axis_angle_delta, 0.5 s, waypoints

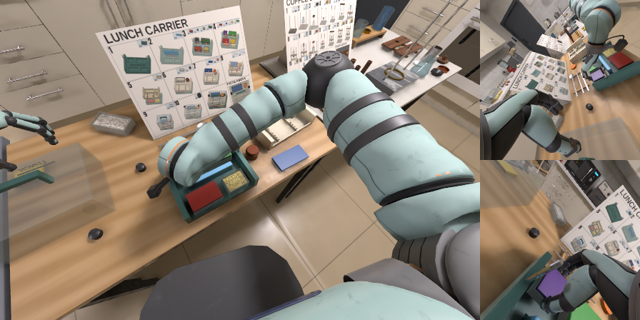R 448 45 47, 0 -3 -100, 96 26 0, 43, tips 12 8 105, 17 63 105, 3 63 105. L 450 277 213, 0 0 -100, -67 75 0, 57, tips 13 -4 105, 18 -74 105, 4 -74 105. Base. Camera 180 -21 508, 47 -19 -86, -28 -96 6

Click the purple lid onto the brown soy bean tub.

right position: -0.1 -0.1 -1.0; rotation: 0.83 0.54 -0.14 0.9; gripper: 2.7; thumb: 0.1 2.7 -0.5; index: 0.0 -1.5 -0.4; middle: 0.0 -0.8 -0.2
left position: 0.0 0.0 0.0; rotation: 0.48 0.05 -0.87 0.6; gripper: 5.7; thumb: 0.0 0.0 0.0; index: 0.0 -0.1 0.0; middle: 0.0 0.0 0.0
base: 0.0 0.0 0.0
